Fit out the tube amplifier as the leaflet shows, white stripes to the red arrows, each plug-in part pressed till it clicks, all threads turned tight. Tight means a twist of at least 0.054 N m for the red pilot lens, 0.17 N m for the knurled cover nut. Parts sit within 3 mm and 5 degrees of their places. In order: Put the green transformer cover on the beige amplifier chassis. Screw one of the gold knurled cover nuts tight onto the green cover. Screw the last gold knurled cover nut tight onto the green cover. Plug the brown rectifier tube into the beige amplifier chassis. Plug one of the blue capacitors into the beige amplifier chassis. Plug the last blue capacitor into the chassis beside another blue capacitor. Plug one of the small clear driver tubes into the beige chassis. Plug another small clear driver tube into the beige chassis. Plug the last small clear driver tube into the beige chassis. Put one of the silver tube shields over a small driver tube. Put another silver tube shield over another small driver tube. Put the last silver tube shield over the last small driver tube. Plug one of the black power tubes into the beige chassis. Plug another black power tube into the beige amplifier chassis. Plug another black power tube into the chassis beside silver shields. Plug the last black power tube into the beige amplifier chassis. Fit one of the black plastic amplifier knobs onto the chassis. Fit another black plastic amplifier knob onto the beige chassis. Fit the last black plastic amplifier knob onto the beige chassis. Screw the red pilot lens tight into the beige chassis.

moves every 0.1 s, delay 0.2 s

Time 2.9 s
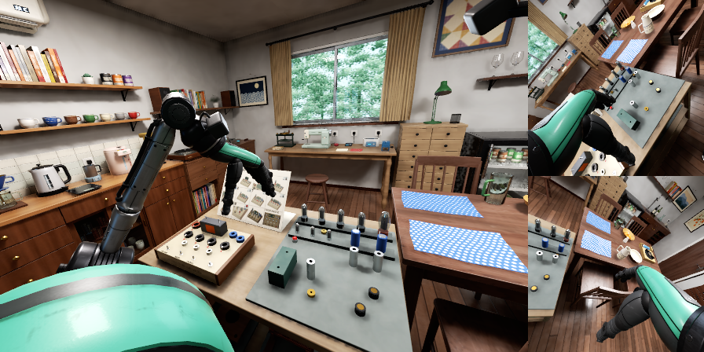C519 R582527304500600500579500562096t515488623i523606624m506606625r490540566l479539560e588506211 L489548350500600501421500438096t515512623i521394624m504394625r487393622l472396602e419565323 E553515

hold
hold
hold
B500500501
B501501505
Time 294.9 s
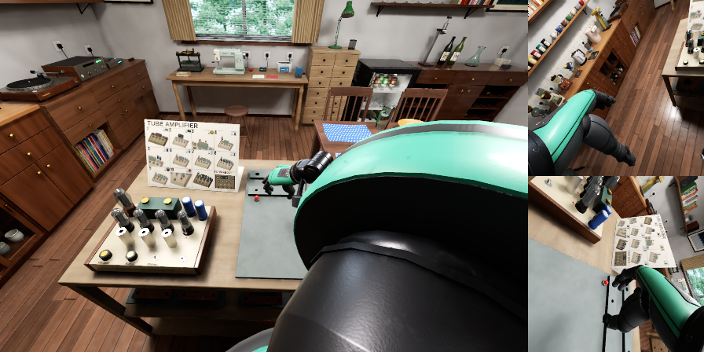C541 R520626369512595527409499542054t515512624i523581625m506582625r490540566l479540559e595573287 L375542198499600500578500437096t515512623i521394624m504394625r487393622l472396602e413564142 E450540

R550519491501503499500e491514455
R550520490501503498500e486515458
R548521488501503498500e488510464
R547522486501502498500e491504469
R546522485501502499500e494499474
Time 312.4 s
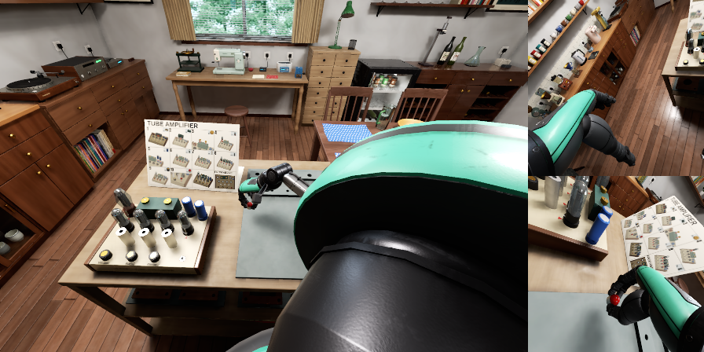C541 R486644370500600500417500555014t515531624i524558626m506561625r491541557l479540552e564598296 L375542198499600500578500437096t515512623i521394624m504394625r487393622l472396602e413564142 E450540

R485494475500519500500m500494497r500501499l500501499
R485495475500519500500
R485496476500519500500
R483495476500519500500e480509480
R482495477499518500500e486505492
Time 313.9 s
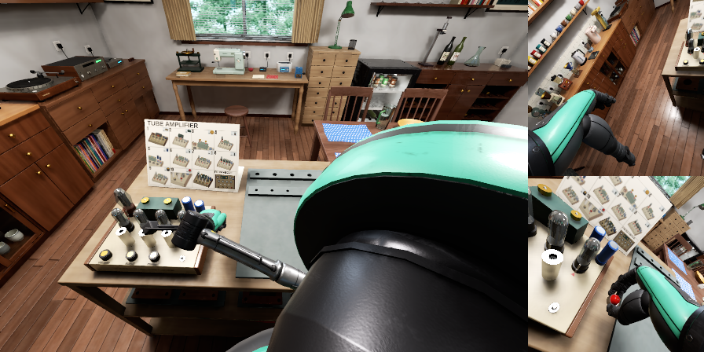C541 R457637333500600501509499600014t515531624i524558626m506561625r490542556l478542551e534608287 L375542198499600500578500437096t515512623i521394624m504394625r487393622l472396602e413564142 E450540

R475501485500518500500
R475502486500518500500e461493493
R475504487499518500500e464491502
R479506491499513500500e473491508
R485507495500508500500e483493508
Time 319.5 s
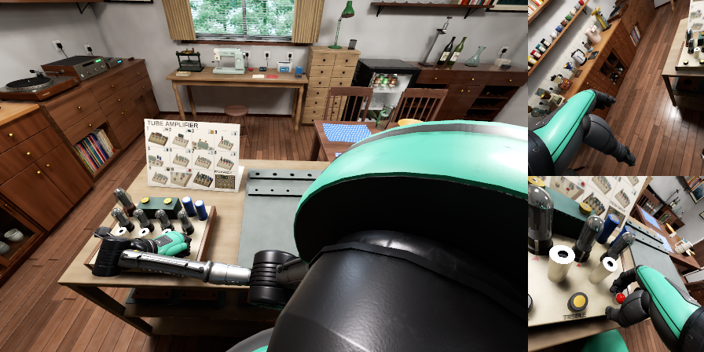C541 R437646321500600500553500585030t515526625i524569626m507572626r490540566l479539559e510603289 L375542198499600500578500437096t515512623i521394624m504394625r487393622l472396602e413564142 E450540

R504500514
R488500519
R478500516
R475500508
R483500497t502505499
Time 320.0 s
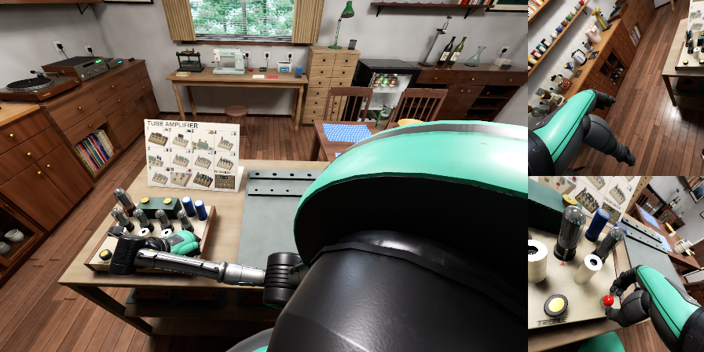C541 R439646325500600500553500585031t512522625i524568626m506568625r490540566l479539559e509602291 L375541198499600500578501437096t515512623i521394624m504394625r487393622l472396602e413564143 E450540

R497499486t500502500
R511499481e513506495
R523500483e524509497
R525501491t500499500
R519501502
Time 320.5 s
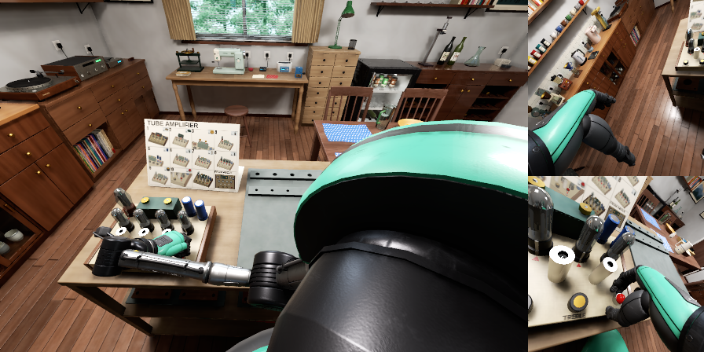C541 R437646321500600501553500585029t515526625i524569626m507572626r490540566l479539559e510603290 L375542198499600500578500437096t515512623i521394624m504394625r487393622l472396602e413564142 E450540

R504500513
R488500520
R478500517
R475499508t502503500
R483500497t503505499
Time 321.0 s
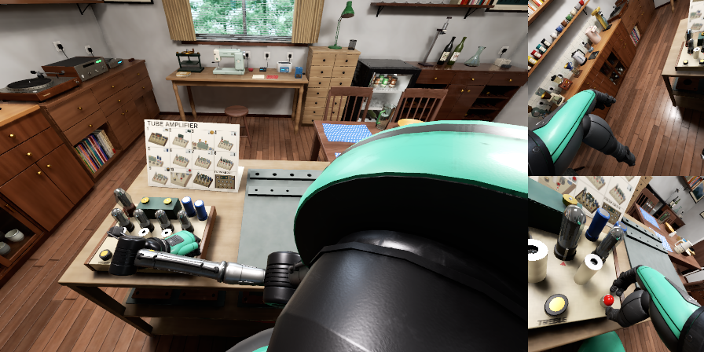C541 R439646326500600500553500585032t512521625i524568626m506568625r490540566l479539559e509602292 L375542198499600500578501437096t515512623i521394624m504394625r487393622l472396602e413564143 E450540

R497500485t501502500
R512500481
R524499483
R525500491
R518500503
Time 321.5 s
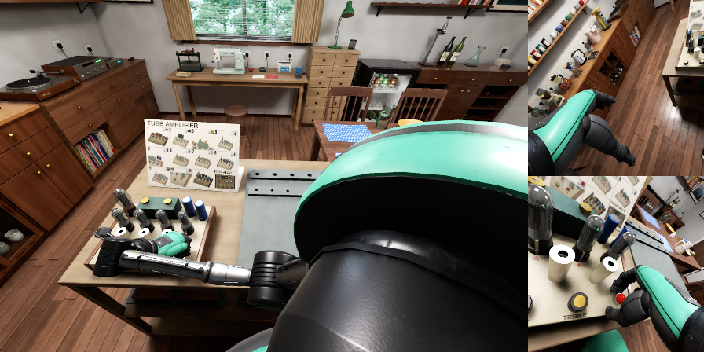C541 R437646321500600500553500585029t515526625i524569626m506571626r490540566l479539559e510603289 L375542198499600500578500437096t515512623i521394624m504394625r487393622l472396602e413564142 E450540

R503500513
R488500519e487493512
R484500513
R491499499
R498500491t503505499
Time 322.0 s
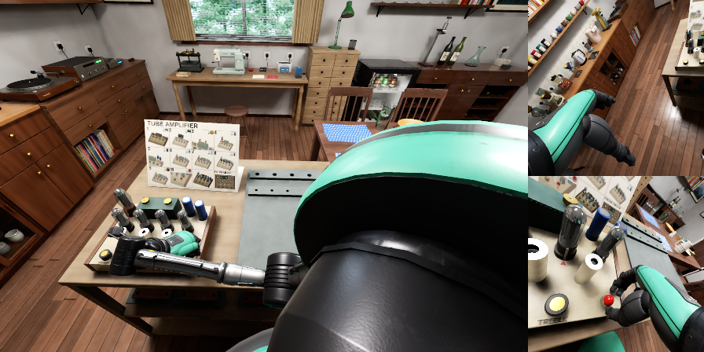C541 R439646325500600500553500585031t512522625i524568626m506568625r490540566l479539559e510603292 L375542198499600500578501437096t515512623i521394624m504394625r487393622l472396602e413564143 E450540

hold
Rt500500499
Rt500499500
hold
R497500498
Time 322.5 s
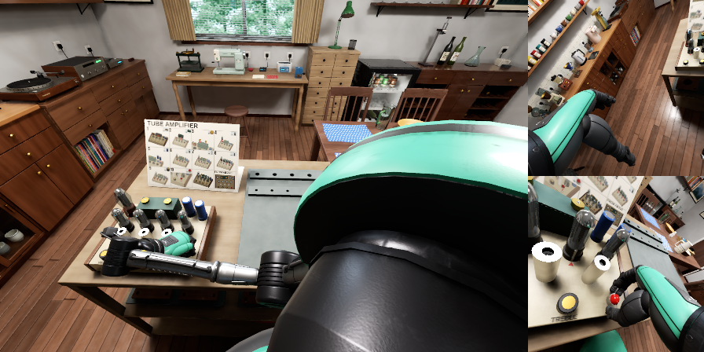C541 R438646323500600500553500585026t515526624i524568626m506568625r490540566l479539559e509603291 L375542198499600500578500437096t515512623i521394624m504394625r487393622l472396602e413564143 E450540

R491500495
R496500492
R512499490
R521500493
R518500503
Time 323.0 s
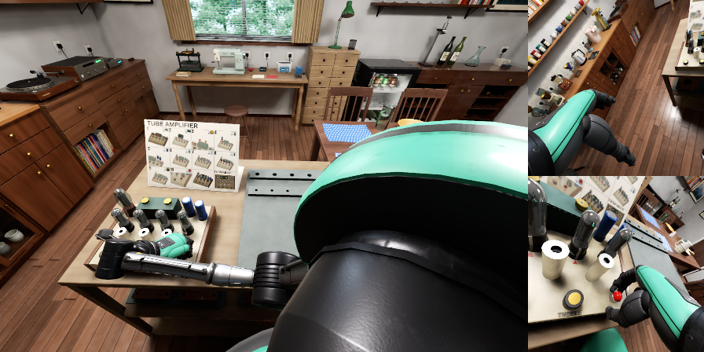C541 R437646321500600500553500585030t515526624i524570626m506571626r490540566l479539559e510603289 L375542198499600500578500437096t515512623i521394624m504394625r487393622l472396602e413564142 E450540

R505499514
R489500519
R478500516
R474500509t502502500
R483500498t503505500
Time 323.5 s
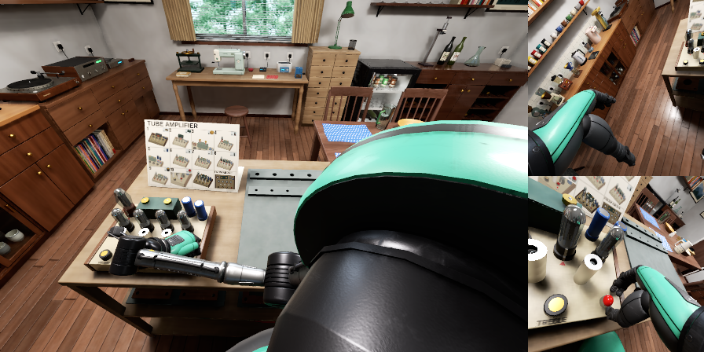C541 R439646326500600500553500585031t512522625i524568626m506568625r490540566l479539559e509602292 L375542198499600500578501437096t515512623i521394624m504394625r487393622l472396602e413564143 E450540

R497499485t501502500
R512499480
R524500483e523510496
R525500491
R518500503
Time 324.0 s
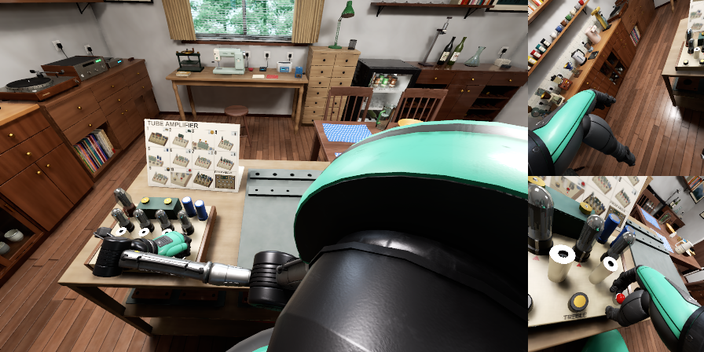C541 R438646321500600500553500585029t516526625i524571626m506569626r490540566l479539559e510603289 L375542198499600500578500437096t515512623i521394624m504394625r487393622l472396602e413564142 E450540

R503500514
R488500519
R479500516
R475500509
R483500498
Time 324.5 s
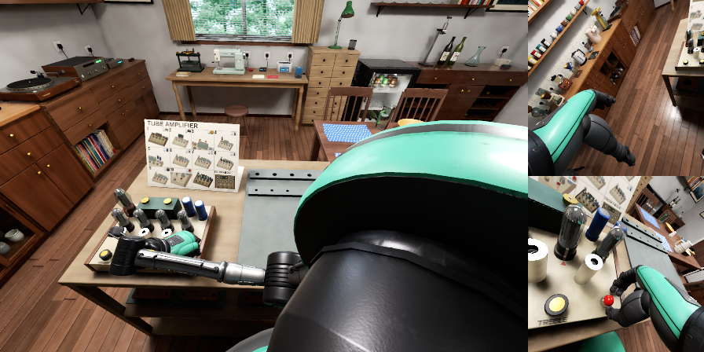C541 R439646325500600500552500585031t512522625i524568626m506568625r490540566l479539559e509602292 L375542198499600500578501437096t515512623i521394624m504394625r487393622l472396602e413564143 E450540

R497499485
R512499480
R523499483
R524500491
R518501503
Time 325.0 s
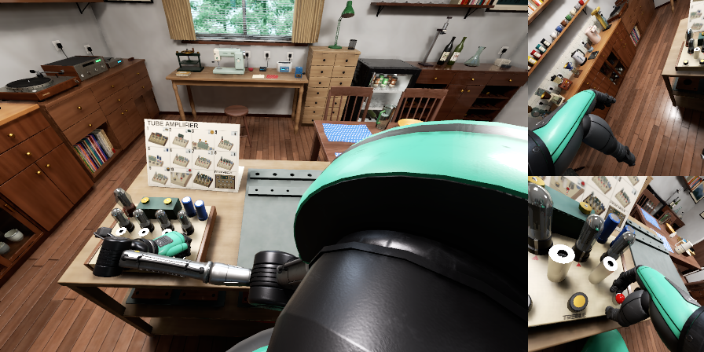C541 R437646321500600500553500585029t515526625i524570626m506571626r490540566l479539559e510603289 L375542198499600500578500437096t515512623i521394624m504394625r487393622l472396602e413564142 E450540

R504500514
R488500519e488493512
R484500513
R490499499t502502500
R498499492t504504499
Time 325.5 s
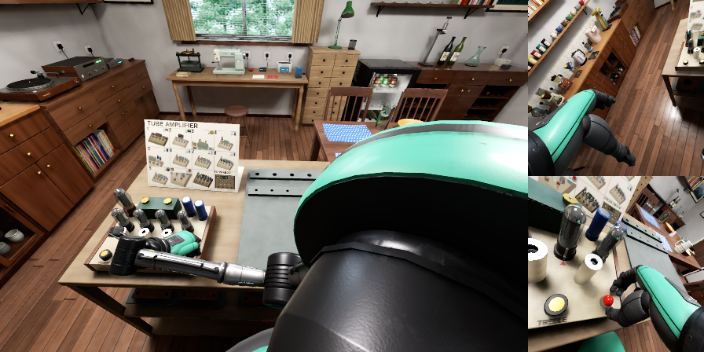C541 R439646325500600500552500585031t512522625i524568626m506568625r490540566l479539559e510603292 L375542198499600500578501437096t515512623i521394624m504394625r487393622l472396602e413564143 E450540

R501499494t502503499
Rt500501500
R500500499
Rt499499500
hold
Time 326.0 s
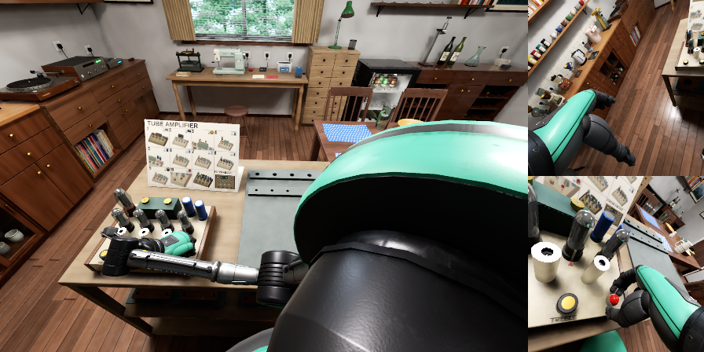C541 R438646323500600500553500585027t515526624i524568626m506568625r490540566l479539559e510603291 L375542198499600500578500437096t515512623i521394624m504394625r487393622l472396602e413564143 E450540

R500500500500499500500t500497500i500502500m500502500
R500500500500493500500t500497500i500503500m500503500
R500500500500487500500
R500500500500484500500
R500499500500483500500
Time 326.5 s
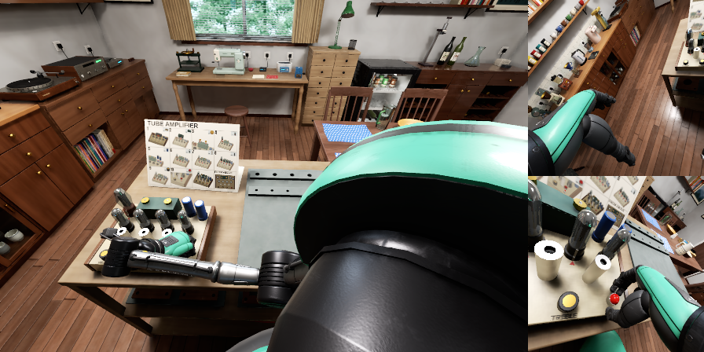C541 R438646323500600500544500590032t515523624i524570626m506570625r490540566l479539559e512603292 L375542198499600500578500437096t515512623i521394624m504394625r487393622l472396602e413564142 E450540

R500499499500483500500
R500500500500484500500
R500500500500484500500
R500499500500483500500
R500499500500483501500
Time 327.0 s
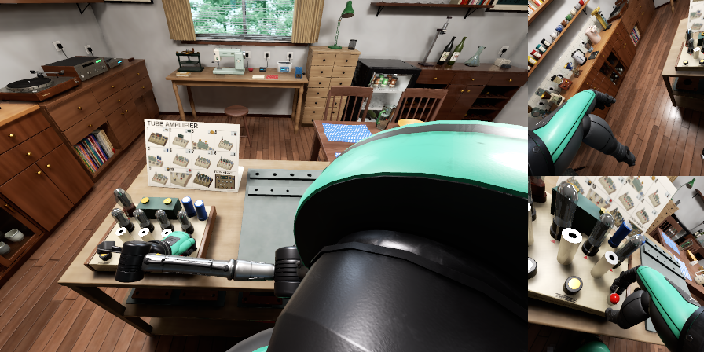C541 R438646323500600500517500599033t515523624i524571626m506571625r490540566l479539559e520604296 L375542198499600500578500437096t515512623i521394624m504394625r487393622l472396602e413564142 E450540

R501499500500485501500e515498512
R501500500500491500500
R500500500
hold
hold
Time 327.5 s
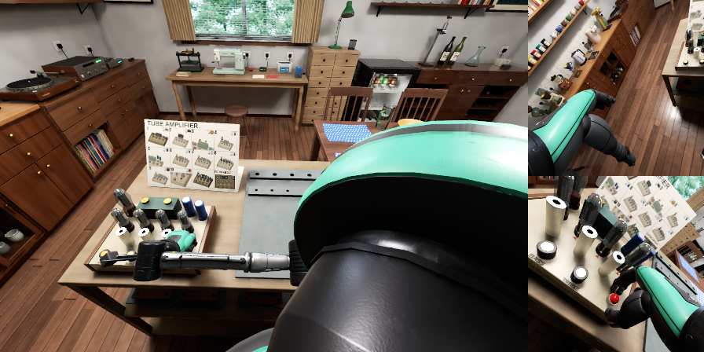C541 R438646323500600500493500600033t515523624i524571626m506571625r490540566l479539559e526603300 L375541198499600500578500437096t515512623i521394624m504394625r487393622l472396602e413564142 E450540

R500500501t500503500i500497500m500497500
R500500502t500506500i500494500m500495500
Rm500495500
R500499501500501500500t500505500i500494500m500495500
Rt500504500i500494500m500495500
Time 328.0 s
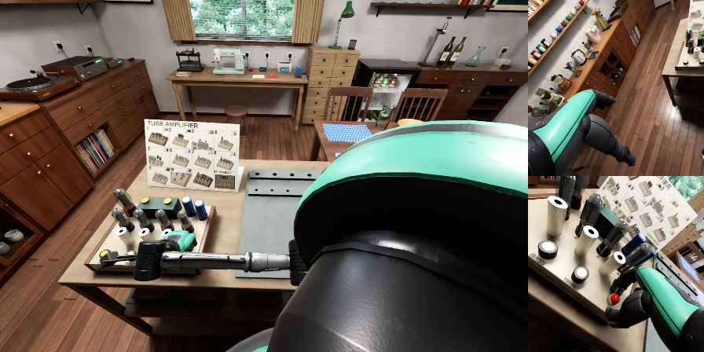C541 R438646323500600500493500600025t515527624i524567626m506567625r490540566l479539559e526603300 L375542198499600500578500437096t515512623i521394624m504394625r487393622l472396602e413564142 E450540

R500500500500501500500t500504500i500494500m500495500
Rt500499500i500494500m500495500
R500500500500501500500t501506499i499496499m500497499
R500500500500505500500t502519494i498491497m500492496r500500498l500500498
R501500499500510500500t504532487i497486494m499487493r500500497
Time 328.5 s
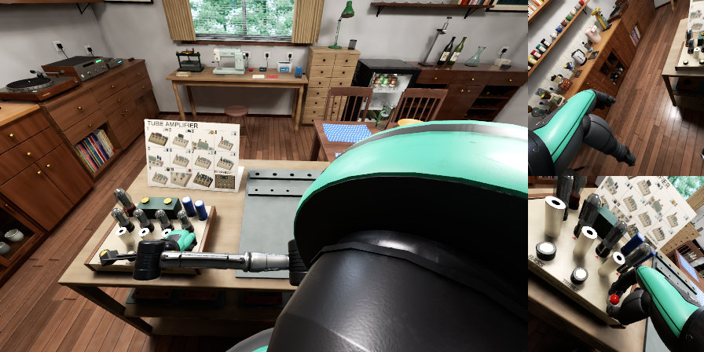C541 R438646324500600500495500600017t515528625i524560626m506561626r490540566l479539559e525603300 L375542198499600500578500437096t515512623i521394624m504394625r487393622l472396602e413564142 E450540

R501500499500512500500t504534485i497484493m499485492l501500497
R501500500500512500500i497483493m499483492r500500497
R501500500500512500500r500500497l501501498
R501500500500512500500l500500498
R501500500500512500500r500500497l500500498
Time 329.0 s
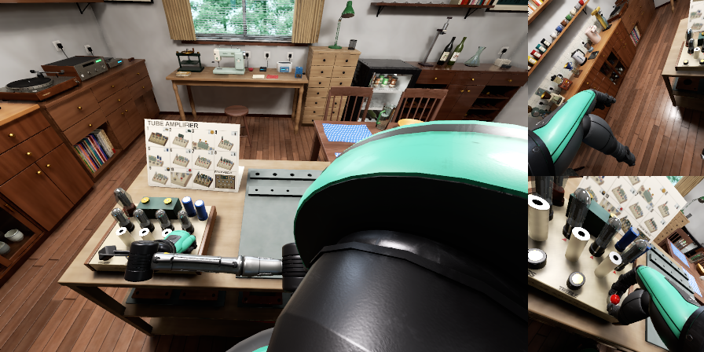C541 R438646323500600500513500599013t515532624i523559625m507561625r490540562l479540556e520604296 L375542198499600500578500437096t515512623i521394624m504394625r487393622l472396602e413564142 E450540

R501500500500512500500
R501500500499512500500r500501497l500501498
R502500500499511500500
R502500500500509499500
R502500500500506499500r499501499l500501498
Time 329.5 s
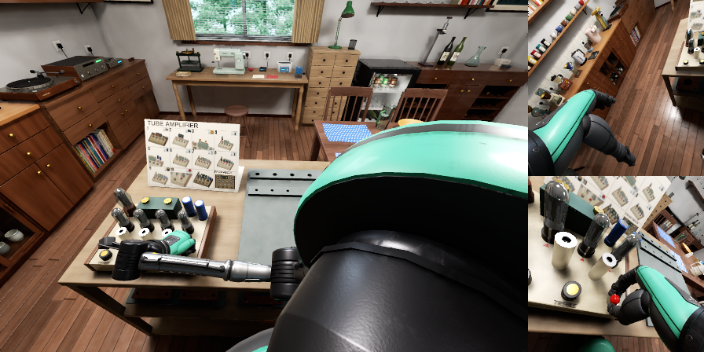C541 R438646324499600500535500594013t513532624i523558625m507561625r491540558l479540553e515604293 L375542198499600500578500437096t515512623i521394624m504394625r487393622l472396602e413564142 E450540

R502500499500504500500
R502500499500504500500
R502500500500504500500t507533485m498482491r500501499
R502500499500504500500
hold
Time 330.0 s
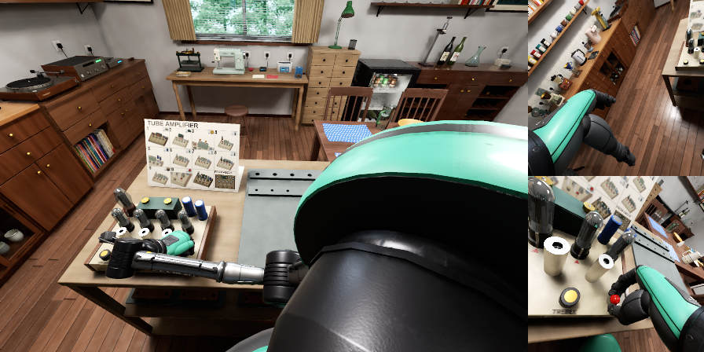C541 R438646323500600500544500590013t513532624i523558625m507561625r490542557l478542551e512603291 L375542198499600500578500437096t515512623i521394624m504394625r487393622l472396602e413564142 E450540

hold
R501499500
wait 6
Rt508533486r500501500
Rt508531486i498485494m498483491
Rt504516495i499493497m499491496
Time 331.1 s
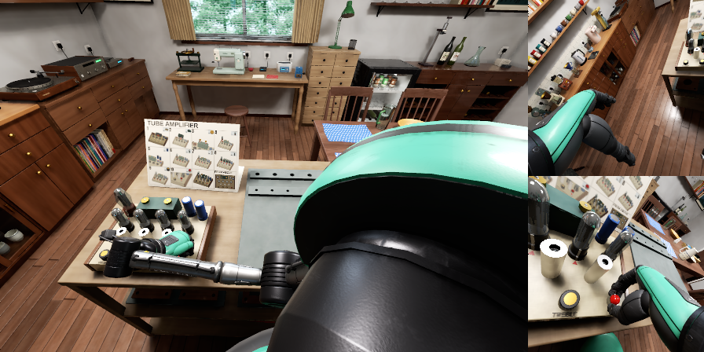C541 R438646324500600500546500589013t514532624i523558625m507561625r490542556l478542551e511603291 L375542198499600500578500437096t515512623i521394624m504394625r487393622l472396602e413564142 E450540

Rt499500500i499500500m501500500r500499500
R500499500t499499500i499501500m501501500
Rt500499500i499502500m500502500
R500500500t500499500i500502500m500502500
Rt500498500i499503500m500503500
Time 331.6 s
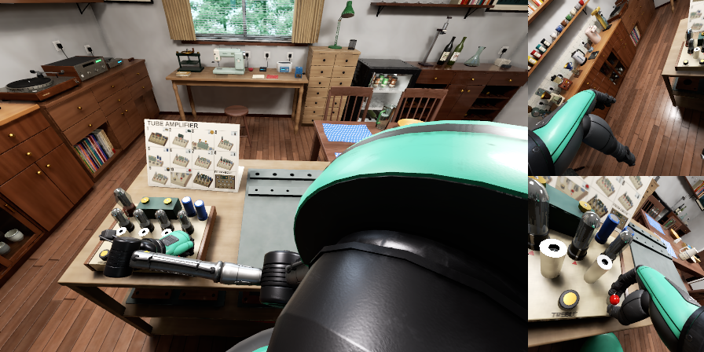C541 R438646324500600500546500589018t513529624i524560626m507563626r490542556l478542551e511603291 L375542198499600500578500437096t515512623i521394624m504394625r487393622l472396602e413564142 E450540

Rt501492500i500511500m500508500r500498502l500499501
Ri500509500m499506500r500499506l500498505
Rt501496500r500499506l500499504
Rl500500505
Rr500500502l501499504
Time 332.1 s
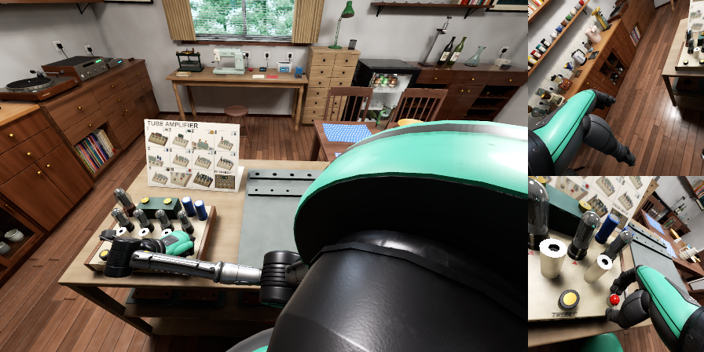C541 R438646324500600500546500589034t514522625i524571626m506571626r490540561l478540554e511603291 L375542198499600500578500437096t515512623i521394624m504394625r487393622l472396602e413564142 E450540

Rr500500502l501499504
Rr500500502
Rr500500502
R501500499500495500500r500500502
R501500499500488500500
R501501499500483500500
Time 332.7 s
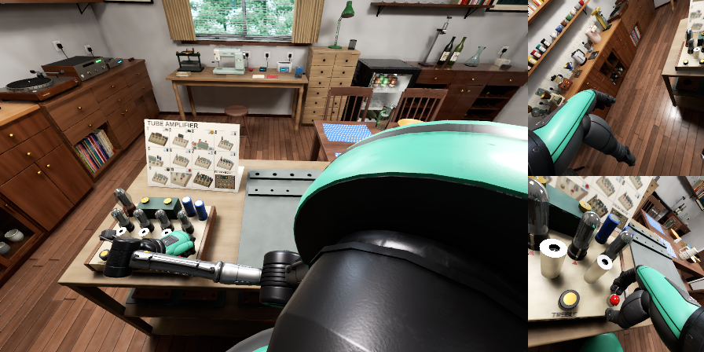C541 R438646324500600500546500589033t514523625i524571626m506571626r490540565l479539559e512603291 L375542198499600500578500437096t515512623i521394624m504394625r487393622l472396602e413564142 E450540

R501501499500482500500
R501499499500482500500
R500499500500482500500
R500500500500481500500
R500500500500481500500
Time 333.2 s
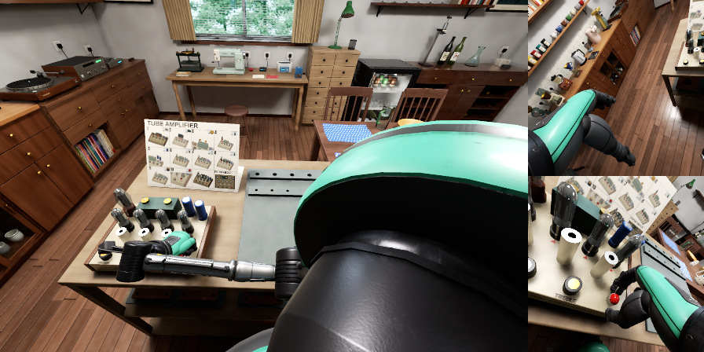C541 R438646323500600500516500599033t514523625i524571626m506571626r490540566l479539559e521604296 L375542198499600500578500437096t515512623i521394624m504394625r487393622l472396602e413564142 E450540

R500500500500487500500
hold
R500499500500499500500
R500499500
Rt501501500i500499500m500499500
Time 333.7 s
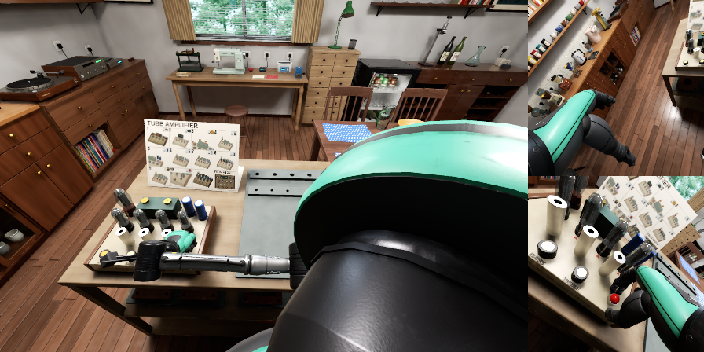C541 R438646323500600500493500600033t514523625i524571626m506571626r490540566l479539559e526604299 L375542198499600500578500437096t515512623i521394624m504394625r487393622l472396602e413564142 E450540

Rt501506500i500494500m500494500
R501499501
R500499502t500505500i500494500m500494500
R500500501500501500500t500505500i500494500m500494500
Ri500494500m500494500
R500500500500501500500t500505500i500494500m500494500
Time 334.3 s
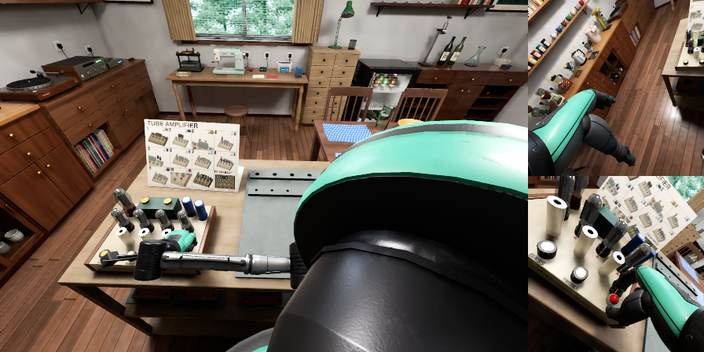C541 R438646324500600500493500600021t515529625i524564626m506564626r490540566l479539559e526604299 L375542198499600500578500437096t515512623i521394624m504394625r487393622l472396602e413564142 E450540

Rt500507498i499496498m500496498
Rt502520493i498490496m499491495r500500498l500500498
R500500500500504500500t504532486i497485494m499486492r500500497
R501500500500509500500t504533485i497484494m499485492l501500497e493500498
R501499500500511500500t505533485i497483493m500484492r500500497
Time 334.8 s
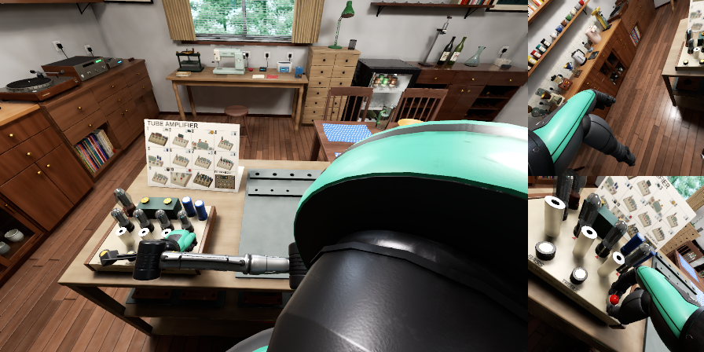C541 R438646323500600500495500600014t515531624i524560625m506560625r490540565l479539558e525604298 L375542198499600500578500437096t515512623i521394624m504394625r487393622l472396602e413564142 E450540

R501499501500512500500r500500497l501501497
R501500501500512500500
R500500500500512500500r500500497l500500498
R500500500499512500500l500500498
R501500500499512500500t508532485m497482491r500501497l500500498
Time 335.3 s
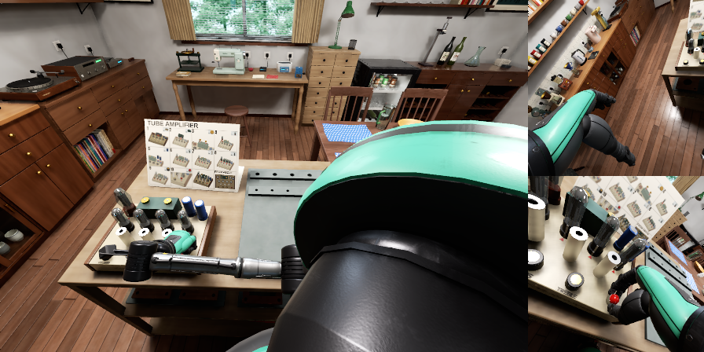C541 R438646323500600500515499599013t513532624i525560625m508561625r491540561l479540554e519604295 L375542198499600500578500437096t515512623i521394624m504394625r487393622l472396602e413564142 E450540

R501500500500512500500
R501500500500512500500
R502500500500512500500t511532486r499501499l500501499
R501499500500500500500
Rt513532486r499501499
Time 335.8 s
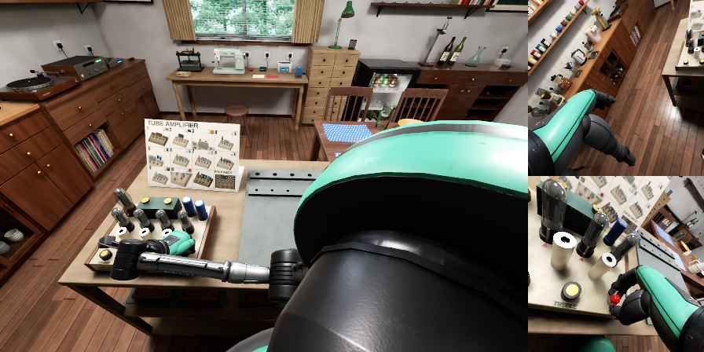C541 R438646323500600500537500593012t510533623i524559625m505561625r491541557l479540552e514604292 L375542198499600500578500437096t515512623i521394624m504394625r487393622l472396602e413564142 E450540

hold
Rt513533485r500501499l500501499
R500500500500500500500
Rt513530487i496485494m501485492
Rt506514496i498493498m501493497
Rt500499500i501500500m499500500l500499501
Ri501501500m499501500
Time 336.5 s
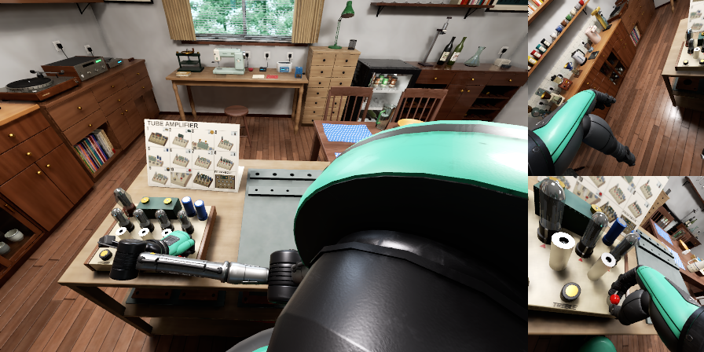C541 R438646323500600500534500594013t511532624i524560625m506560625r490542556l478542551e515604292 L375541198499600500578500437096t515512623i521394624m504394625r487393622l472396602e413564143 E450540

Rt500499500i500502500m499501500
Rt501499500i499502500m500502500r500499500
Rt501497500i500504500m499504500
Rt503491500i500509500m500510500r500500503l500500503
Rt503490500i500511500m501511500r500499504l501499503
Rt503493500i499508500r500499508l501498504
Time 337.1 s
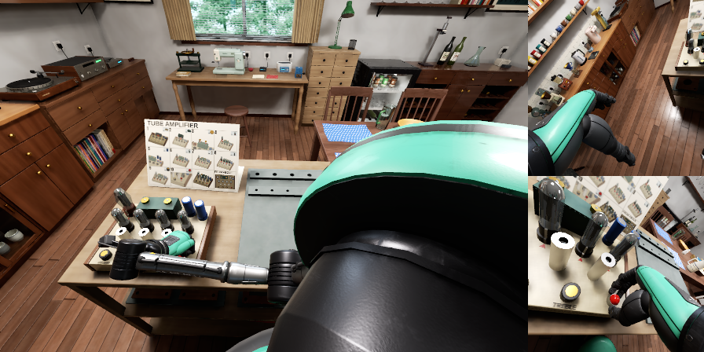C541 R438646323500600500534500594021t511528624i525564625m504565626r490542556l478541552e515604292 L375542198499600500578500437096t515512623i521394624m504394625r487393622l472396602e413564142 E450540

Ri499504500m501503500l501498503
Rl501499503
Rr500500502
R500499500m501500500l500500502e501497513
Rr500500501e502491528
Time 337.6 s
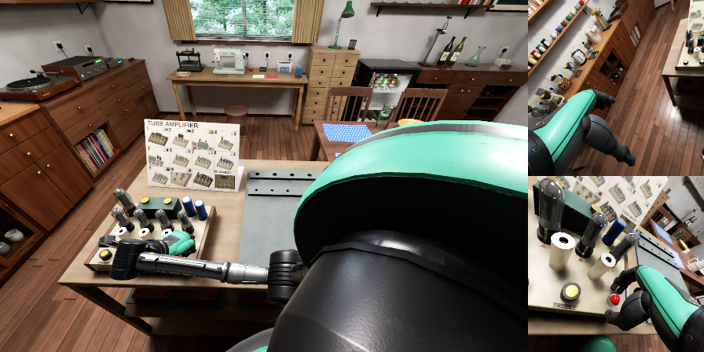C541 R438646323500600500534500594039t514520624i524573625m506574626r490541565l479539557e515604292 L375542198499600500578500437096t515512623i521394624m504394625r487393622l472396602e413564142 E450540

Re501486536
R500500500499500500500t501500501l500501501e499483536
R500500500e497481535
R500499500t501500500e495479533
Re494477530
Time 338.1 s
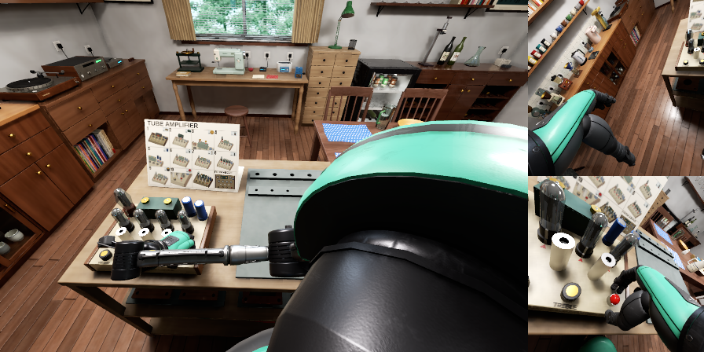C541 R438646323500600501534499594039t514519624i524573625m507574626r490541566l478539559e514597309 L375542198499600500578500437096t515512623i521394624m504394625r487393622l472396602e413564142 E450540

Re492476528
R499499500e491474526
Re489473524
R500499500499500500500e488471521
Re487470518
